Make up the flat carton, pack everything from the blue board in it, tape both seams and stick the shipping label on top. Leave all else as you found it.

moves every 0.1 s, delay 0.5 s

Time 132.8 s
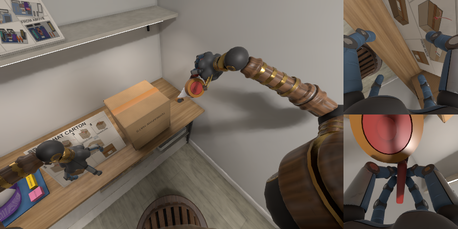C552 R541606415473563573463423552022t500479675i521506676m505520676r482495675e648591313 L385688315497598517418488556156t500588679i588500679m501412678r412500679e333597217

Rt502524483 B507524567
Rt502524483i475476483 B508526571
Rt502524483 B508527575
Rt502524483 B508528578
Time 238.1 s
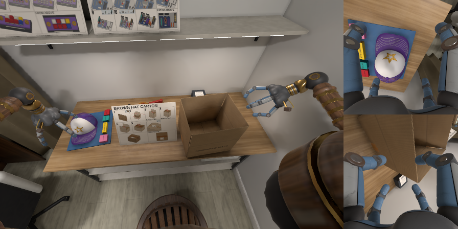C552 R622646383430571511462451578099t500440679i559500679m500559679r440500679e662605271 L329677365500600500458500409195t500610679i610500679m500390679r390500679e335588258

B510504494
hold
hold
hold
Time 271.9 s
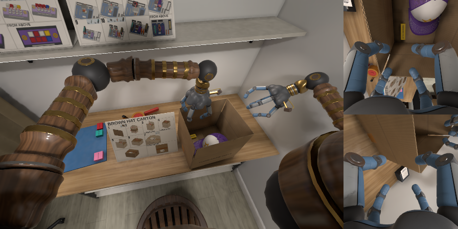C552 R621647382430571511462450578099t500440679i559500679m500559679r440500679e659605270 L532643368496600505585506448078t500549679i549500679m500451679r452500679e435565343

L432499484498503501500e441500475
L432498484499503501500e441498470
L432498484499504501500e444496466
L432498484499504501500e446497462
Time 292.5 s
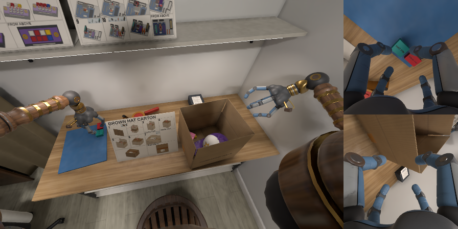C552 R622646383430571511462450578099t500440679i559500679m500559679r440500679e661605271 L365698382500600500404500473065t500542679i543500679m500457679r402500680e345585289

L500524498e507512506
L500521499e508511508
L499518499500500501500r498500500
L500516499
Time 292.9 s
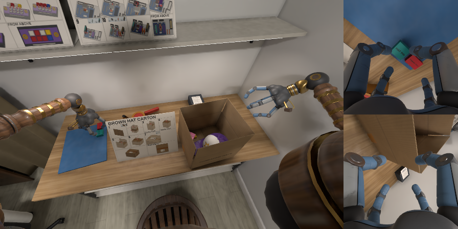C552 R622646383430571511462450578099t500440679i559500679m500559679r440500679e661605271 L365704382500600500404500473065t500542679i543500679m500457679r392500677e346589289

L499509499
Lr498500500
L499499498r497500499
Lr497500499
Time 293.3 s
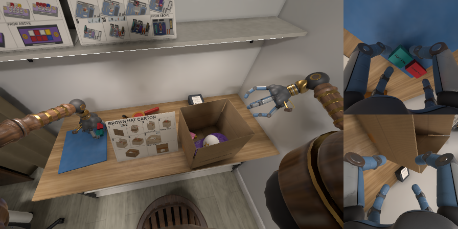C552 R622646382430571511462450578099t500440679i559500679m500559679r440500679e661605271 L366715382500600500404500472065t500542679i543500679m500457679r388500676e349595290

Lr497500499
hold
Lt500496501m500503500r498500499
Lr498500499
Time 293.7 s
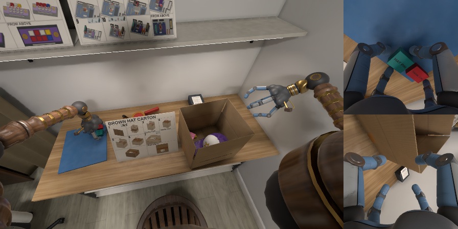C552 R622646382430571511462450578099t500440679i559500679m500559679r440500679e661605270 L366718382500600500404500472065t500542679i543500679m500457679r386500676e350598291

Lt500496501m500503501
Lt500496501m500503501r499500500
Lt500496501
Lt500496501m500503500
Lt500496500m500503500
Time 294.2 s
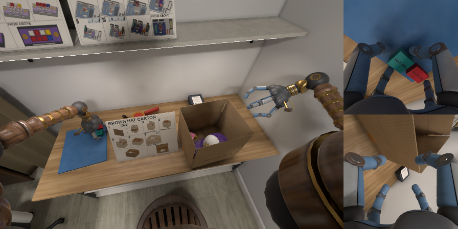C552 R622646383430571511462450578099t500440679i559500679m500559679r440500679e661605271 L366718382500600500404500472062t500540680i543500679m500459679r382500675e350598291

Lt500496500
Lt500496500m500503500
Lt500495500m500503500
Lt500495500
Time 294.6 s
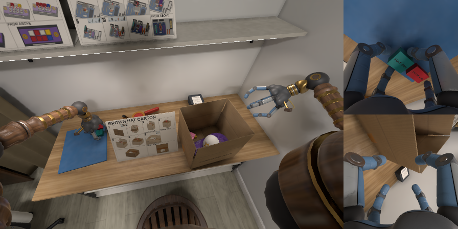C552 R622646383430571511462450578099t500440679i559500679m500559679r440500679e661605271 L366718382500600500404500472054t500535681i543500679m500462680r381500674e350598291

Lt500495499m501503500
Lt500493498m501503500
L500494499t500492497m501503500
L500483499t500491497
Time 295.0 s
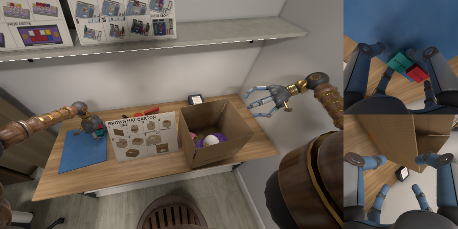C552 R622646383430571511462450578099t500440679i559500679m500559679r440500679e661605271 L366718382500600500404500472046t500530681i543500679m500465680r381500674e350598291

L499475499t500490496
L499474499t500490495e495485500
L500481499e498488503
L500491499
hold
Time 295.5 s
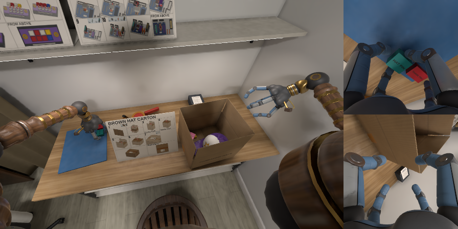C552 R622646383430571511462450578099t500440679i559500679m500559679r440500679e661605271 L366717382500600500404500472044t500526681i543500679m500463682r381500674e350597291

hold
hold
hold
hold
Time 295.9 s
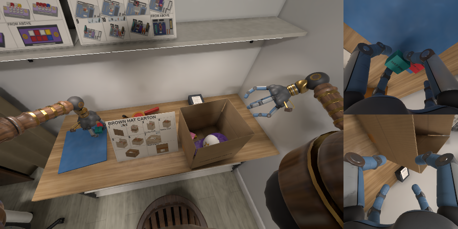C552 R622646383430571511462450578099t500440679i559500679m500559679r440500679e661605271 L366707382499600500404499472043t500521679i543500679m501459683r381500674e347591290

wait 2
Lt500498501i497500501r506500503
Lt500496500r507500503
L499499498t500495499r507500503
Lt500492497i497500501r507500503
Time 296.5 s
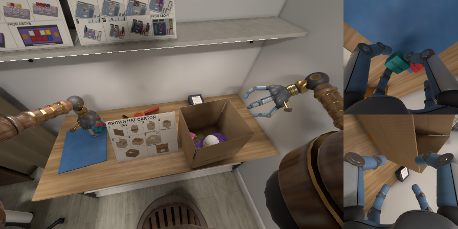C552 R622646383430571511462450578099t500440679i559500679m500559679r440500679e661605271 L366707382500600500404500472043t500521679i543500679m501458683r381500674e347590289

Lt500490495r507500503
Lt500491495i497500500r507500502
Lt500494496i497500501r507500503
Li497500500r507500502
Lt500496496i497500500r507500502
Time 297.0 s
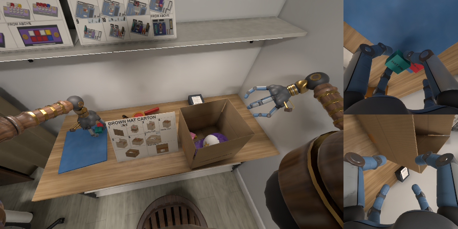C552 R622646382430571511462450578099t500440679i559500679m500559679r440500679e661605271 L366707382500600500404500472043t500522681i540500680m501459683r387500677e347590289

hold
hold
hold
L499487499t500503501i493500498m499514495r494500497
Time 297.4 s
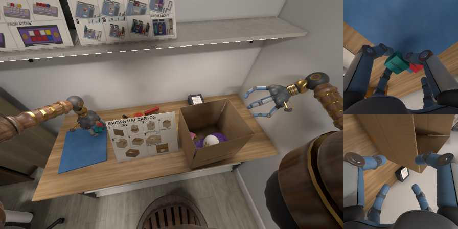C552 R622646383430571511462450578099t500440679i559500679m500559679r440500679e661605271 L366707382500600500404500472043t500519679i537500681m501457684r395500680e346590289

L500473497500499500500i491500498r499500497
L502460488501495500500i496500499r505500498e487476487
L505451478501490500500t500499500m501509497r508500499e483470480
L506445471501486500500i498499498m502508497r510500499e482466475
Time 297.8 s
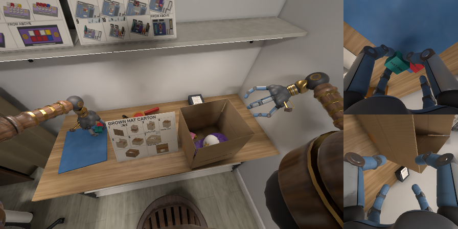C552 R622646383430571511462450578099t500440679i559500679m500559679r440500679e661605271 L366707382500600500404500472043t500520677i534500681m501457684r402500682e346590289

L508443467500484499500r510500499e483465471
L514443469500483499500r511500500e487464475
Re500499504 L521444474500483500500r512500500e493465483
L534447484500484500500r512500500e499469497
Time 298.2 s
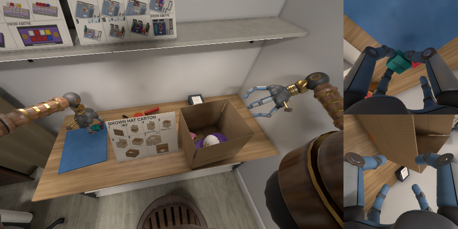C552 R622646382430571511462450578099t500440679i559500679m500559679r440500679e661605270 L366696379499600501405499469044t500525679i532501681m498462682r402500680e343584285

L544451493500486499500r512500500e505473510
L551458502500488499500i498499499r512500500e510478522
L555463507500489499500r512500500e514482530
L558466509500489499500r512500500e518483536
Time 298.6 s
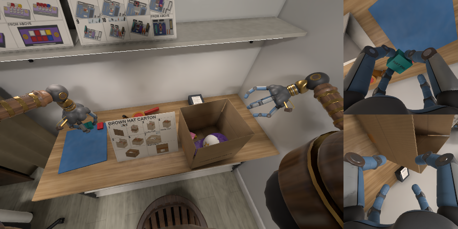C552 R622646383430571511462450578099t500440679i559500679m500559679r440500679e661605271 L370671367498600503415500448044t500527680i532501680m498463681r415500679e335567273

L559469508500490499500r512500500e521485538
L561474507500492499500m501506498r512500500e525488541
L563481506500494499500r512500500e528492543
L565488504500496499500r512500500e531497544
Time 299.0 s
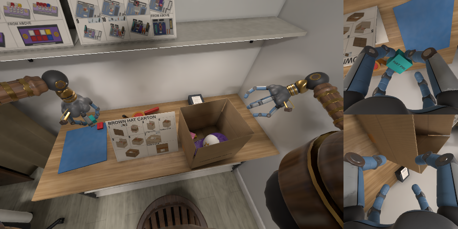C552 R622646383430571511462450578099t500440679i559500679m500559679r440500679e661605271 L388650363497600504428501430044t500527680i532501680m499463681r430500679e336554274

L565494502500497499500r512500500e534497543
L565498501r512500500e537501543
L566500500r513500500e541503543
L566501500501499499500r513500500e544503541
